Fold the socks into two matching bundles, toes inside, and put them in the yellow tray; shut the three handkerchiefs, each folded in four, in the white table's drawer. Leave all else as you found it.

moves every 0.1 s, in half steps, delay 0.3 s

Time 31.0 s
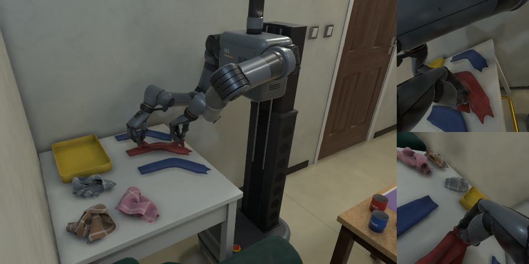C527 R433656533501600500422500437000t516536623i524549625m506550625r487548620e506630616 L480656539500600500591500458000t516458624i524446625m506446626r487453621e520563452

hold
R500500500
hold
hold
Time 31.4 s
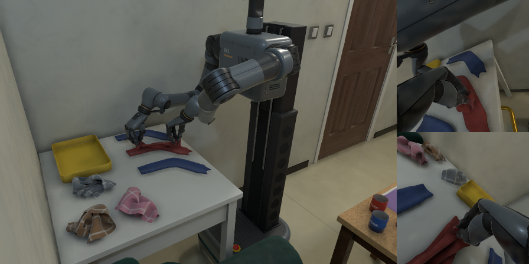C527 R429661540501600500422500437000t516536623i524549625m506550625r487548620e507629620 L476661546500600500591500458000t516458624i524446625m506446626r487453621e515568459

hold
R495480511 L504480512
R488460523 L508460526
R486454531 L510452534
R487458529 L509458531
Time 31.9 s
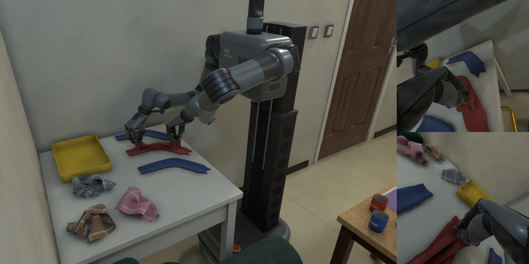C527 R429661540501600500422500437000t516536623i524549625m506550625r487548620e507629620 L476661546500600500591500458000t516458624i524446625m506446626r487453621e516568459

R492476516 L505474519e491482511
Le495490509
R498498499502500501500e498498503
L501500498
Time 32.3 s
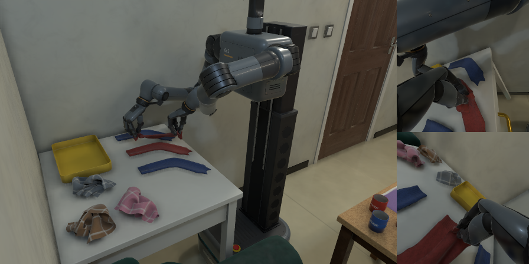C527 R426652546500600500422500437000t516536623i524549625m506550625r487548620e505627623 L478651553500600500591500458000t516458624i524446625m506446626r487453621e513562462

hold
hold
hold
hold
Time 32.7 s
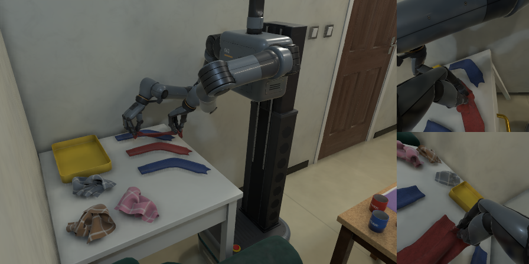C527 R426651546500600500422500437000t516536623i524549625m506550625r487548620e504627624 L478651553500600500591500458000t516458624i524446625m506446626r487453621e513562462

hold
R500502500 L500502500
R500508500 L500508500
R500518500 L500518500
R501528498 L501528498
R500534496 L499536497
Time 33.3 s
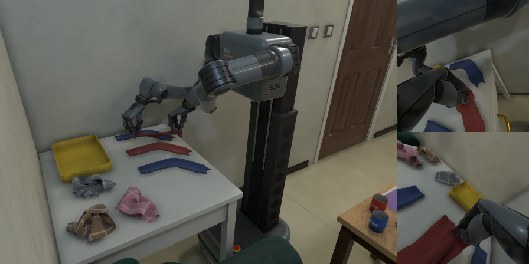C527 R426652546500600500422500437000t516536623i524549625m506550625r487548620e504627624 L478651553500600500591500458000t516458624i524446625m506446626r487453621e513563462

R501536494 L500540496e501528506
R501536491 L502540492e503526502
R501532484 L502534482e510522492
R501528475 L504528474e515518483
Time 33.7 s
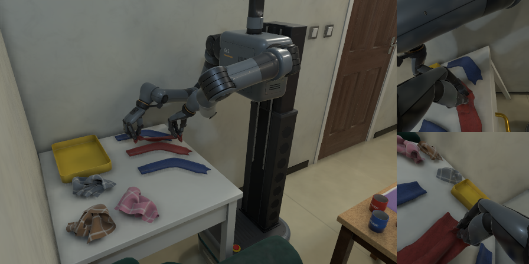C527 R426658546500600500422500437000t516536623i524549625m506550625r487548620e506628623 L478658553500600500591500458000t516458624i524446625m506446626r487453621e513567462

R504524467 L503524469e514508481
R507520469 L500520469
R511514479 L493512477
R515508488 L490508487
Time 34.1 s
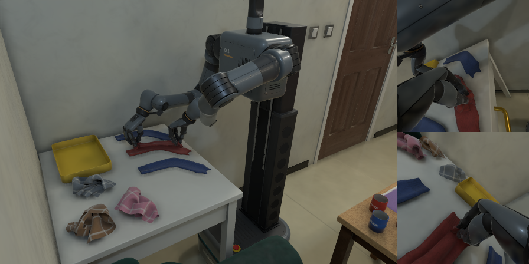C527 R426666541500600500422500437000t516536623i524549625m506550625r487548620e506629620 L479666547500600500591500458000t516458624i524446625m506446626r487453621e516572460

hold
R503500499 L498500499
hold
hold
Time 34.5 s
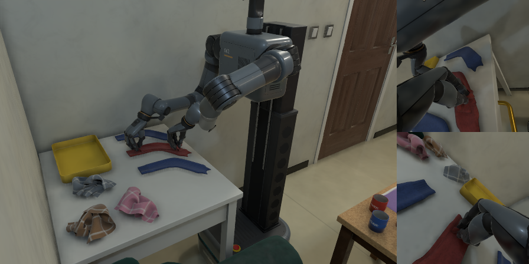C527 R429668537500600500422500437000t516536623i524549625m506550625r487548620e507630618 L477668544500600500591500458000t516458624i524446625m506446626r487453621e517572458

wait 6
Rt505531486i499483492m500493496r500504501 Lt505467483i499518491m500511494r500496500
Rt502508496i500503499m500509499r499512502 Lt502493495i500499498m500495498r499484501
Rt501485500i502520501m500525501r498523502 Lt501518499i501485499m500485499r498474500
Rt501479501i502524501m500522501r498524500 Lt501526500i502481500m500481499r497472501
Rt501475501i502523499m500516500 Lt501530500i502477500m500483500r499484499
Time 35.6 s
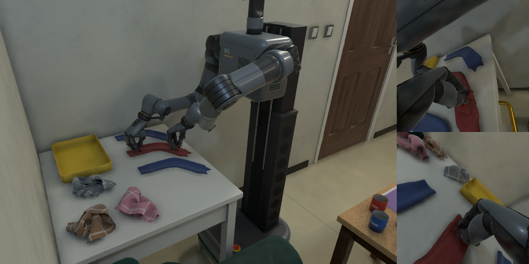C527 R429668537500600500422500437000t516537623i524550625m506551624r487552621e507630618 L477668544500600500591500458000t516458624i524445625m506445626r487448621e517572458

Rt500488500i501514499m500509499r499509499 Lt500516500i501487500m500489500
Rt500497500i501506499m500505499 Lt500504500i500495500
Ri500501500m500503500 Li500501500
hold
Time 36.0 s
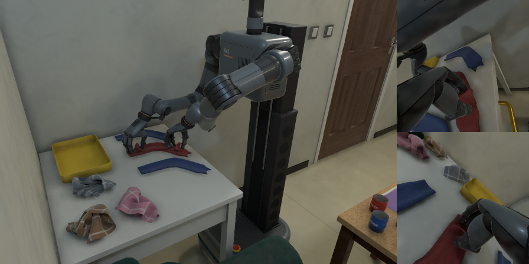C527 R429668537500600500422500437043t517515623i526575624m506574625r485575621e507630618 L477668544500600500591500458044t517485623i526423625m506425625r485423621e517572458

hold
hold
R500488500 L500488500
R500476500 L500474500
R500460500 L500460500
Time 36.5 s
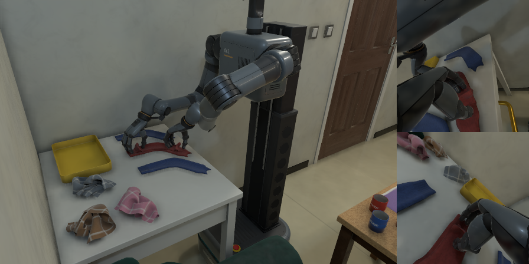C527 R429668537500600500422500437044t517516624i526577624m506577624r485577621e507630618 L477668544500600500591500458044t517483624i526423625m506423625r485423621e517572458

R500450500 L503452499e499456490
R492448498 L511452490e504452486
R483452494 L519458481
R475460492 L527466472
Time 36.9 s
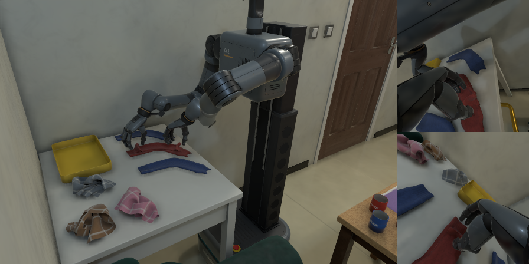C527 R428660537500600500422500437044t517516624i526576624m506577624r485577621e506630618 L477660544500600500591500458044t517483624i526423625m506423625r485423621e517566457

R469468490 L534474464
R465476488 L537484462
R466482491 L535490463
R472486492 L531494469e528486473
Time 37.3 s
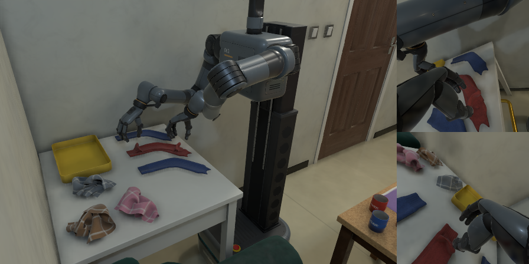C527 R423651536500600500422500437044t517516624i526576624m506577624r485577621e499628615 L483652538500600500591500458044t517483624i526423625m506423625r485423621e522559450

R478492494 L523498479
L512500488
hold
R500500500
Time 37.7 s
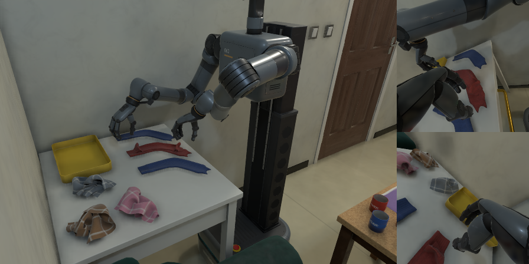C527 R417648534500600500422500437044t517516624i526576624m506577624r485577621e493627612 L489650531499600500591500458044t517483624i526423625m506423625r485423621e528557444

hold
L497500501t500502500i500497500m500498500r500497500
L491506506502502501500t500503500m500497500
L485514517502504501500r500497500
L478524524502508504500
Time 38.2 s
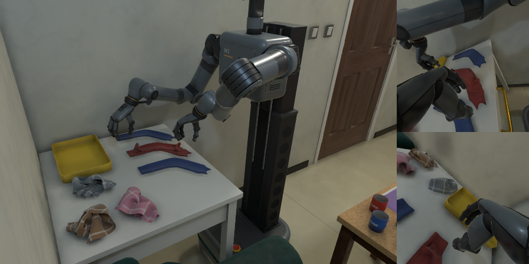C527 R416648534500600500422500437044t517516624i526576624m506577624r485577621e493627611 L489650531500600500591500458044t517484624i526423625m506423625r485423621e529557444

L473534528503510507500
L474544526503508507500
L479546522502506504500e487542518
L486540515502504504500e490534517
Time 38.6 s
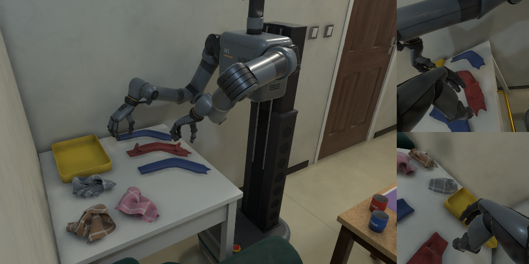C527 R416648534500600500422500437044t517516624i526576624m506577624r485577621e493627611 L485655536497600502588503453049t517486624i527421625m506420625r484420621e525563447

L494530510502502501500e496526510
L498516503
hold
hold
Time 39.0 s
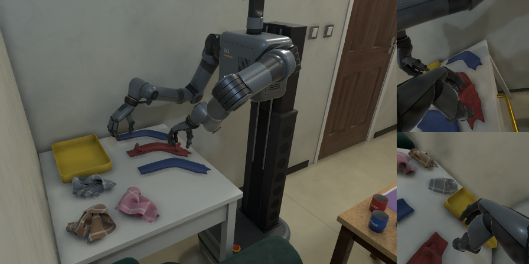C527 R416648534500600500422500437044t517516624i526576624m506577624r485577621e493627611 L482664540495600503587506451049t517486624i527421625m506420625r484420621e523571450

hold
L500508500
L500522500
L500524500
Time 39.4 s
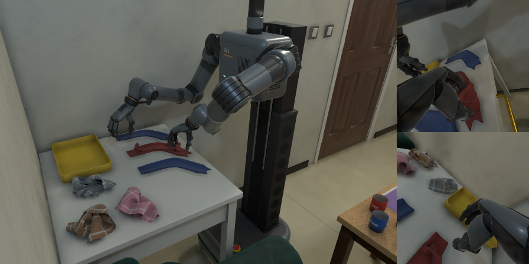C527 R416648534500600500422500437044t517516624i526576624m506577624r485577621e493627611 L481665540495600503587506451049t517486624i527421625m506420625r484420621e523572450

L500516500
L500508500
L502506501
L502506501
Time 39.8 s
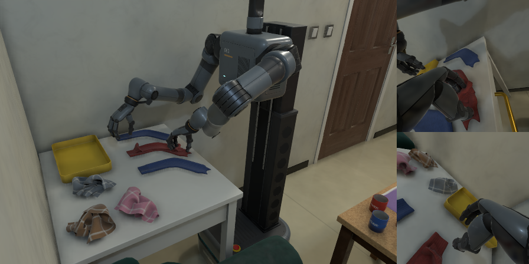C527 R416648534500600500422500437044t517516624i526576624m506577624r485577621e493627611 L481669540495600503587506451049t517486624i527421625m506420625r484420621e524575451

L500506500
L501506498
L501508498
hold
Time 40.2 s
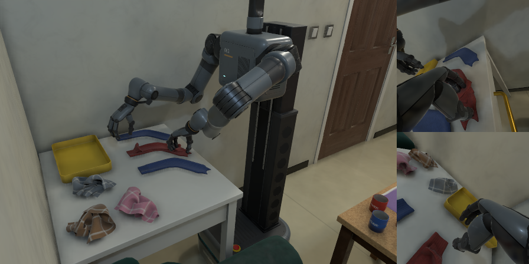C527 R417648534500600500422500437044t517516624i526576624m506577624r485577621e493627611 L482670540495600503587505451049t517486624i527420625m506420625r484420621e524576451

L501506498
Lt500501500
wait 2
L498504499t500495500i500505500m500505500r500505500
L496504500
L494504501m500505500r500505500
L494504501t500495500i500505500m500505500r500505500
L493504503i500505500m500505500r500505500
L493504503t501496500i500505500m500505500r500505500
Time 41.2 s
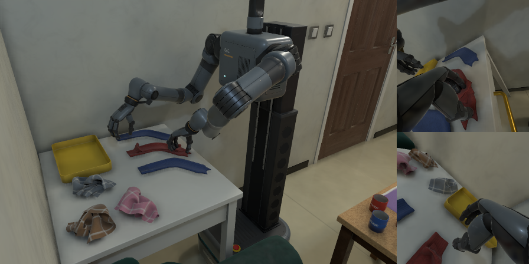C527 R417648534500600500422500437044t517516624i526576624m506577624r485577621e493627611 L481670540496600503587505451043t516484624i526424625m506424625r485424621e524576451

L494506501t501495500i500505500m500506500r500505500
L494506501i500505500m500506500r500505500
L494504501t501495500i500505500m500506500r500505500
L493506500t500495500i500505500m500506500r500505500
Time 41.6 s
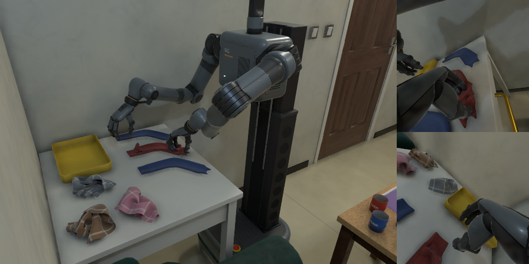C527 R417648534500600500422500437044t517516624i526576624m506577624r485577621e493627611 L480670541496600503587505450035t516481624i526429625m506429625r485430621e523576452

L493506500t500495500i500505500m500506500r500505500
L494504501t500495500i500505500m500506500r500505500
L494506501t500494500i500505500m500506500r500505500
L494506501t500494500i500505500m500506500r500505500
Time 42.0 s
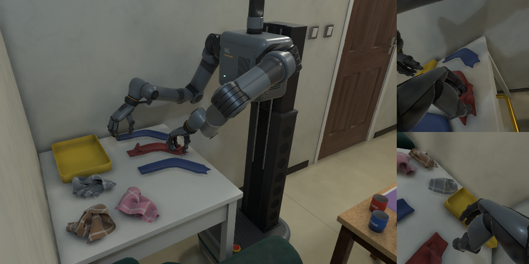C527 R417648534500600500422500437044t517516624i526576624m506577624r485577621e493627611 L479670541495600503587506450025t517477624i525435625m506436625r486436621e523576453

L496506500t500494500i500505500m500506500r500505500
L496506500t500494500i500505500m500506500r500505500
L496506500t500494500i500505500m500506499r500505500
Lt501493499i500505500m500507499r500506500
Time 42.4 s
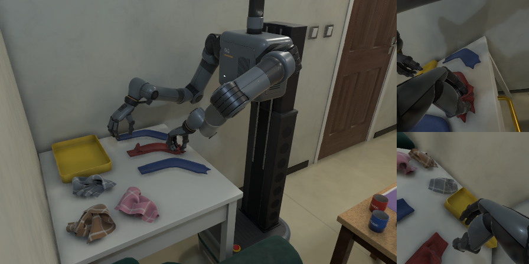C527 R417648534500600500422500437044t517516624i526576624m506577624r485577621e493627611 L478670542495600503587506450013t516471624i525441625m506443625r486442621e522577453

Lt501492499i499505500m500507499r501506500
Lt501496499i499506499m500504499r500506500
Li499507499m500501499
Lt502482494i499510496m500507496
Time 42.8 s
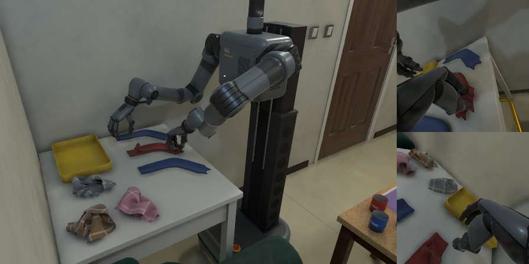C527 R417648534500600500422500437044t517516624i526576624m506577624r485577621e493627611 L477670542495600504587506450005t516468624i524445625m506448625r487448621e522577454

Lt504468487i499517492m500511495
Lt506458479i498522488m500514493
hold
hold
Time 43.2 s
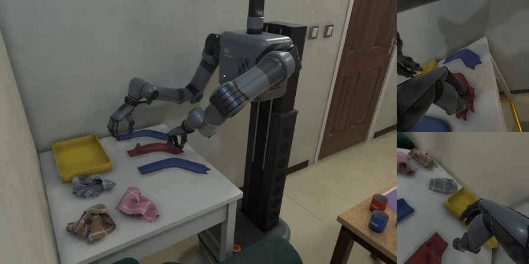C527 R416648534500600500422500437044t517516624i526576624m506577624r485577621e493627611 L477670542495600504587506450002t516467624i524448625m506449625r487453621e522577454

hold
R493500500 L498498499498498499500t507461480
R485498502 L494490499498494496500m500514492
R475496503 L486478501499490494500i498523489
R467496503 L479468504499488494500t507461480
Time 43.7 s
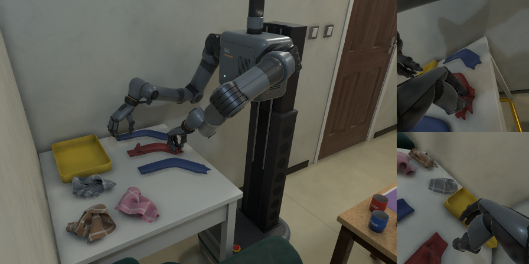C527 R416648534500600500422500437044t517516624i526576624m506577624r485577621e493627611 L477670542495600503587506451000t515465623i524448625m506449626r487453621e521576454

R463496503 L472466504499486494500
R460496504 L469470504497486493500m500515492
R460494504 L466474505497486493500i498523488e475470525
R460494504 L464478506499486494500e477472526
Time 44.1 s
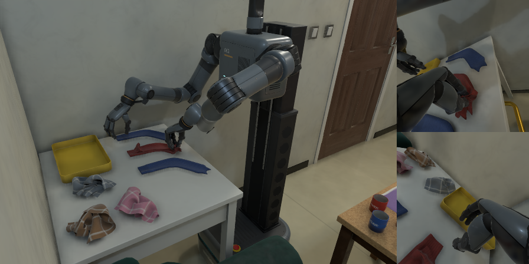C527 R411647534500600500422500437044t517516624i526576624m506577624r485577621e490625610 L474666542498600502590503457000t515465623i524449625m506449626r487453621e519573455

R465496504 L461484506499486494500
R470496503 L459490505497486493500t508460480
R477498503 L459498505497486493500
R483496501 L459502505499486494500
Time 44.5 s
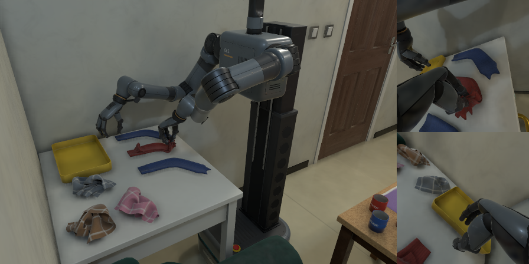C527 R403646535500600500422501437044t517516624i526576624m506577624r485577621e484623608 L467660543503600501594497466000t515465624i524449625m506449626r487453621e515566460

R486498501 L459508505499484494500
R490498501 L462514505497484493500
R493498500 L465522504497484493500m500516492e483512539
R493498500 L469526504497484493500e487514537
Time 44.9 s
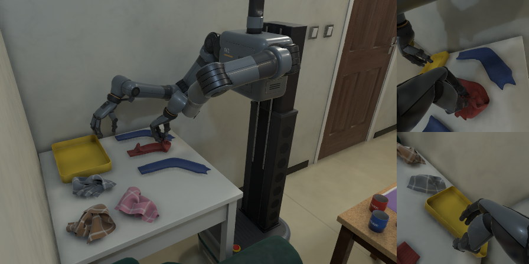C527 R397646536500600500422500437044t517516624i526576624m506577624r485577621e480620607 L457660545509600500597491478000t514465624i524449625m506448626r487453621e510565468

L479524504498488496500e489514529
L487518502499492497500
hold
L498500499500498500500
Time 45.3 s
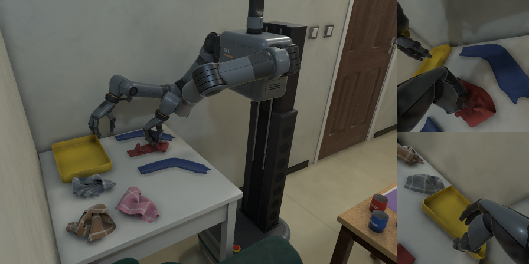C527 R395645536500600500422500437044t517516624i526576624m506577624r485577621e479620606 L450664545514599499598486489000t514465624i524450625m506448626r487453621e507567474

hold
hold
L499500502499496502500
L496500502499492502500
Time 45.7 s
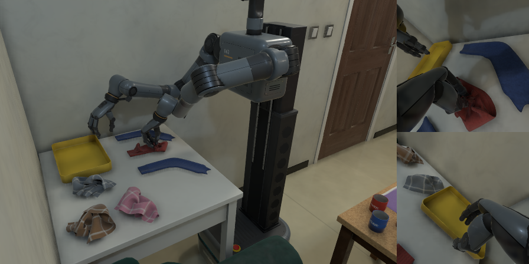C527 R395645536500600500422500437044t517516624i526576624m506577624r485577621e479621606 L448666546515599499599485493000t514465624i524450625m506448626r487453621e506569477

L495500504501488503500
L494500506501484503500
L494500506499482502500
L494500506499482502500m500516491
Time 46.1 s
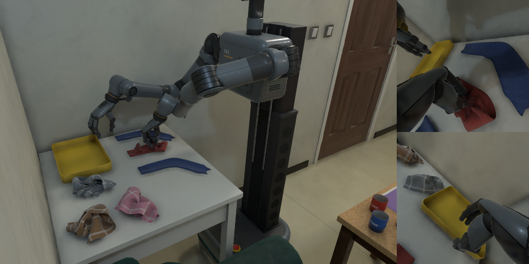C527 R395645536500600500422500437044t517516624i526576624m506577624r485577621e479621606 L448666546514599500599486499000t514465624i524450625m506448627r487453621e506570477

L494500506501484503500
L492500505501484503500
L495500504501486503500
L498500503499490502500
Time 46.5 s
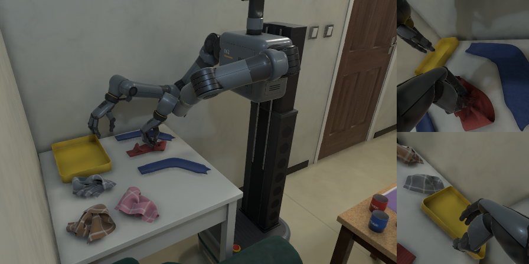C527 R395645536500600500422500437044t517516624i526576624m506577624r485577621e479621606 L446666547513599501599487511000t513464624i524450625m506448627r487453621e506572480

L499500502
L499500502500498500500
hold
hold
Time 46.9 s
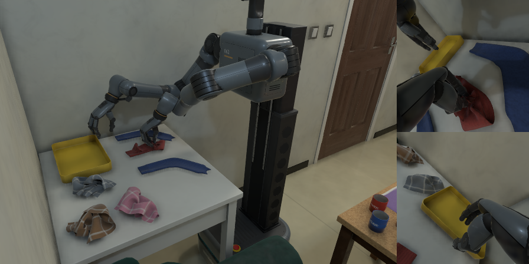C527 R395645536500600500422500437044t517516624i526576624m506577624r485577621e479621606 L445666548511599502597489520000t513464624i524450625m506448627r487453621e506574482

L498500499t509461480i498522489m500516491r500499500
L497500498t507471488i499513494m500508494r499494500
L496500500t505493497i501492501m500492499r499487500
L496500500t504510500i502483500m500485498r498480500
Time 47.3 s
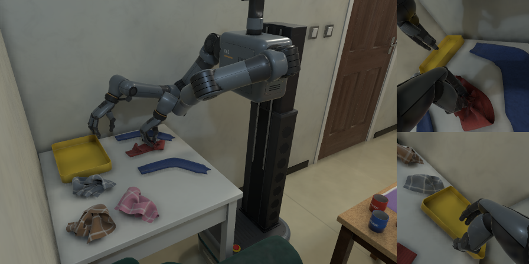C527 R395645536500600500422500437044t517516624i526576624m506577624r485577621e479621606 L445667548511599502597489520000t513464624i524450625m506448627r487453621e506574482

L496500500t504513500i502482500m500486499
L496498500t502516501i502484498m500487498r499489500
L496498500t500508500i501493499m500494499
Lt500501500i500499500m500498500
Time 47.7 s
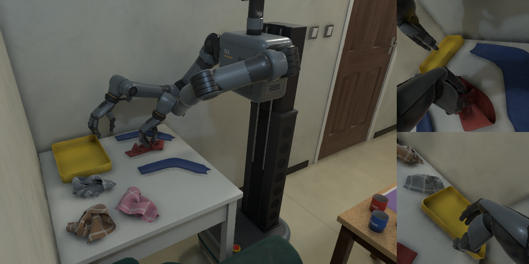C527 R395645536500600500422500437044t517516624i526576624m506577624r485577621e479621606 L444667548511599502597488520017t517469623i525437625m506436625r486435621e506574482

L497500498
L496500500
Lm500501500
L500500500
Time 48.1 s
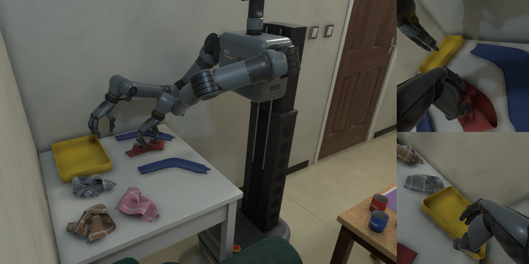C527 R395645536500600500422500437044t517516624i526576624m506577624r485577621e479621606 L443666548511599502597488520030t517476623i526430625m506430624r485431621e505574483

hold
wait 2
L498480499e499484497
L498460499e498470492
L500442496501504503500e498458480
